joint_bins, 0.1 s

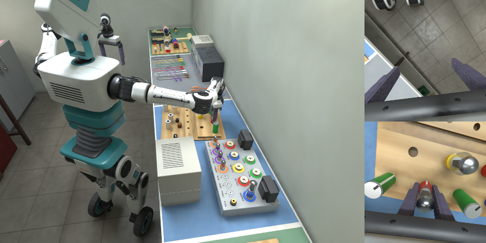R joints 56 78 -68 83 84 -78 66, 418 -535 42, 0 0 -100, 88 48 0, 31. L joints 113 36 -98 92 -71 95 -125, 479 177 283, 0 0 -100, 0 100 0, 128. Torso joints 363. Base. Camera -626 -763 916, 71 29 -64, 38 -93 -1

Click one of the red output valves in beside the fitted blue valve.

131 130 130 131 129 122 129 0 128 128 128 128 128 128 128 255 128 128 128 128
